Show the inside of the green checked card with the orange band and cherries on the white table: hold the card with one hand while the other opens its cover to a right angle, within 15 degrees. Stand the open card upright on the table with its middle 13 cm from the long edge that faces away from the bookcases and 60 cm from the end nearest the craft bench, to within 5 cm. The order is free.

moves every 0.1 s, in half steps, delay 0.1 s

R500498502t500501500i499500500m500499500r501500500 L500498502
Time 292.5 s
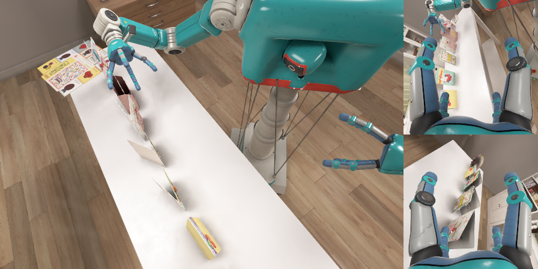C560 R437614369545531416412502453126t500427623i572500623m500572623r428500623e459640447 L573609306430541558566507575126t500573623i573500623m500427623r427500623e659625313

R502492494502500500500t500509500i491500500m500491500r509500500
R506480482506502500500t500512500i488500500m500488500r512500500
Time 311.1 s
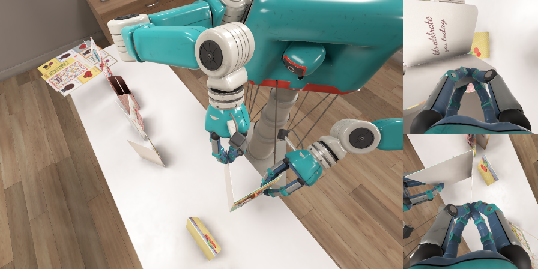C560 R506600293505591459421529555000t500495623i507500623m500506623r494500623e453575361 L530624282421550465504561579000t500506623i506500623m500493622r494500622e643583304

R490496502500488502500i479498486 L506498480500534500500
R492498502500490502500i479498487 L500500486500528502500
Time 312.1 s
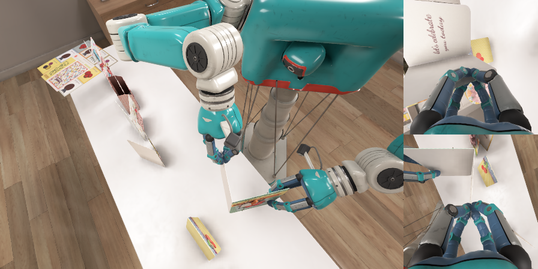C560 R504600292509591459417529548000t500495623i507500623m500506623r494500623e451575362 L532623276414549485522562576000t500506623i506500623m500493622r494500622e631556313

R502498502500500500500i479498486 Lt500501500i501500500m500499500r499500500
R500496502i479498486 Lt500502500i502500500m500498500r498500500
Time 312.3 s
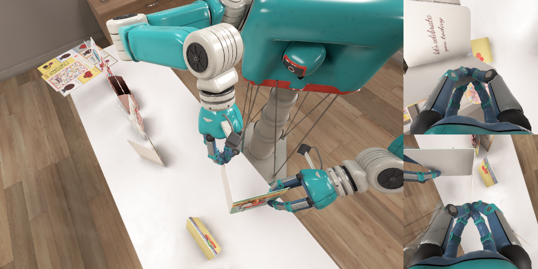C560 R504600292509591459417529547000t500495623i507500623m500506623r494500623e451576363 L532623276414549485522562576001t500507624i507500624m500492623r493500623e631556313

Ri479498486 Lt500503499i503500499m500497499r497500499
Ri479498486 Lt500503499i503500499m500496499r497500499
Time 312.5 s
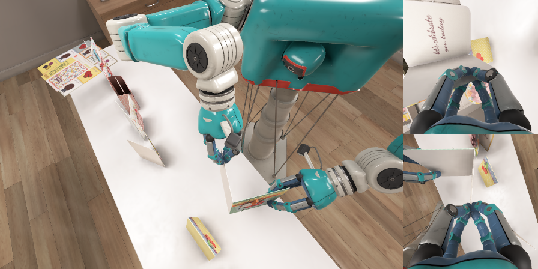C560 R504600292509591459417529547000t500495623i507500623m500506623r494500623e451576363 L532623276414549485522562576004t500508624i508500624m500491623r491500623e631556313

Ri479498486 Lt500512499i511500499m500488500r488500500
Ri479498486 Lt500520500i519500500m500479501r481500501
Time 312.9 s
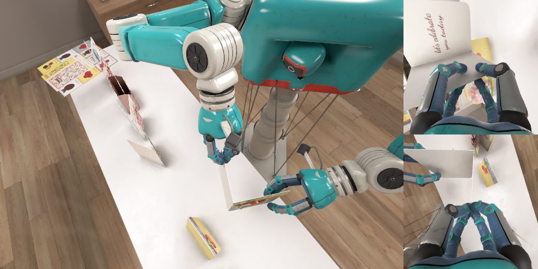C560 R504600292509591459417529547000t500495623i507500623m500506623r494500623e451576363 L532623276414549485522562576034t500524623i521500623m500477623r478500623e631556313

Ri479498486 Li512500500
Ri479498486 Lm500497500
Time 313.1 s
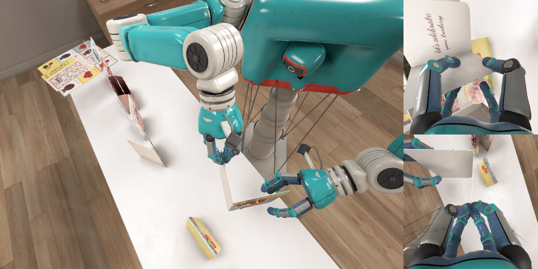C560 R504600292509591459417529547000t500495623i507500623m500506623r494500623e451576363 L532623276414549485522562576056t500535623i533500623m500465623r466500623e631556313

Ri479498486 L502494502r498500500
Ri479498486 L518486506
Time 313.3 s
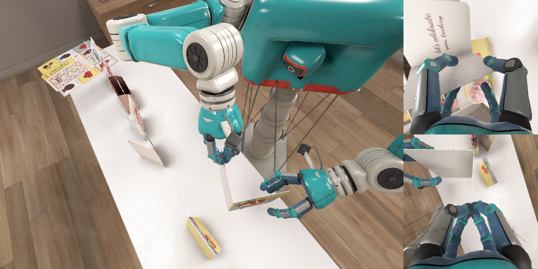C560 R504600292509591459417529547000t500495623i507500623m500506623r494500623e451576363 L532623276414549485522562576059t500537623i536500623m500464623r464500623e631556313

Rt500520485i479498486 L538476510
Ri479498486 L562464516
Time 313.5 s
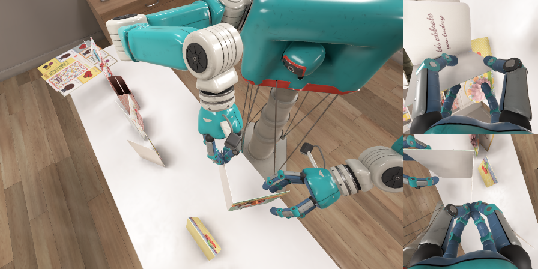C560 R504600292509591459417529547000t500495623i507500623m500506623r494500623e451576363 L535622276414549485522562576059t500537623i536500623m500464623r464500623e632555313

R500498504i479498486 L576456520
R490506520500498500500i479498486 L570460520
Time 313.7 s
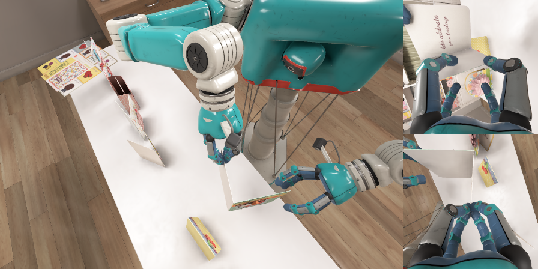C560 R504600292509591459417529547000t500495623i507500623m500506623r494500623e451576363 L542618278414549485522562576060t500537623i537500623m500463623r464500623e639551313

R476514538500494500500i479498486 L552470520
R460526556500488500500i479498486 L528482514
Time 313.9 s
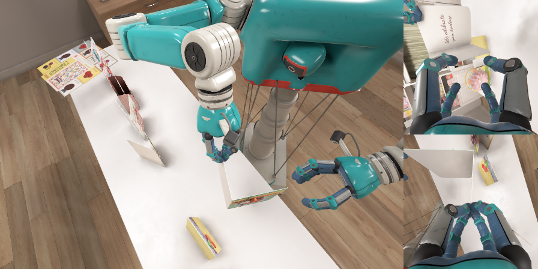C560 R503601295509591459416529546000t500495623i507500623m500506623r494500623e450576364 L549614280414549485522562576060t500537623i537500623m500463623r464500623e647547315

R450534570498484502500i479498486
R448536578498480502500i479498486
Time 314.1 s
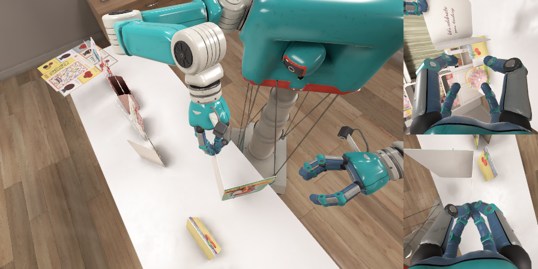C560 R498605301511591460414529542000t500495623i507500623m500506623r494500623e446577370 L551613281414549485522562576060t500537623i537500623m500463623r464500623e650545316

R446536580500478502500i479498486
R446536580500478502500i479498486
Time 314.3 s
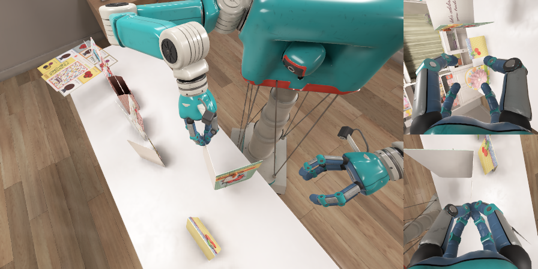C560 R492609310514590460411529535000t500495623i507500623m500506623r494500623e440578381 L551613281414549485522562576060t500537623i537500623m500463623r464500623e650545316

R448538578500478502500i479498486
R450542576500480500500i479498486
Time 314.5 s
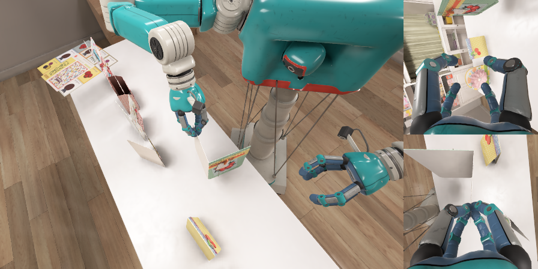C560 R486613318516590460408528527000t500495623i507500623m500506623r494500623e437577394 L551613281414549485522562576060t500537623i537500623m500463623r464500623e650545316

R452548572500482500500i479498486
R460556560500488500500i479498486
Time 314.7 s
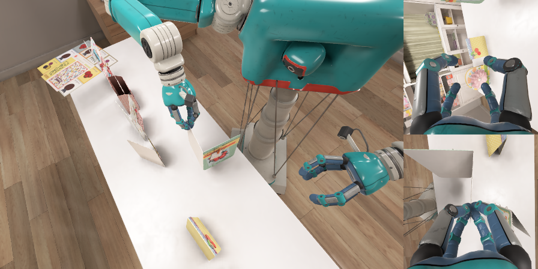C560 R481618326519590461406529521000t500495623i507500623m500506623r494500623e436574407 L551613281414549485522562576060t500537623i537500623m500463623r464500623e650545316

R470560546500494500500i479498486
R482556526i479498486
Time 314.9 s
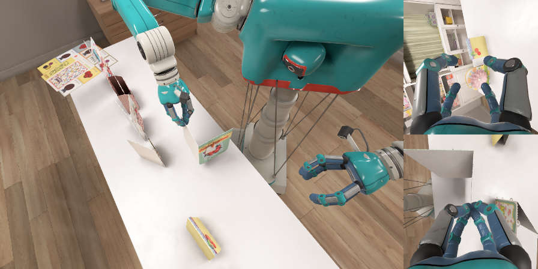C560 R477625332520590462406529517000t500495623i507500623m500506623r494500623e437569417 L551613281414549485522562576060t500537623i537500623m500463623r464500623e650545316

R494546510i479498486
R500532502i479498486m500480486
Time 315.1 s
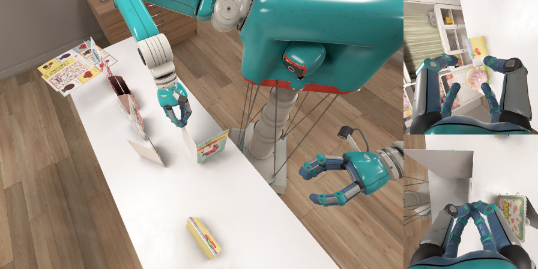C560 R475631334520590462406528516000t500495623i507500623m500506623r494500623e438567421 L551613281414549485522562576060t500537623i537500623m500463623r464500623e650545316

R500518502i479498486
R500508502i479498486
